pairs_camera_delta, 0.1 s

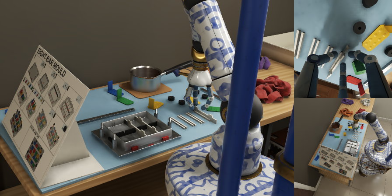R 190 27 1557, -3 91 42, 82 -22 53, 32, tips 0 -24 146, 20 12 147, -20 12 147. Base. Camera 701, 4 -91 -41

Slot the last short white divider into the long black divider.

position x=+0 y=+5 z=+2 rotation rx=+0.2 ry=+0.0 rz=+0.1 grip=-8 thumb thumb_x=+0 thumb_y=+4 thumb_z=+0 index index_x=-4 index_y=-2 index_z=+0 middle middle_x=+4 middle_y=-3 middle_z=+0 | base forward=+0 left=+0 turn_left=+0.0
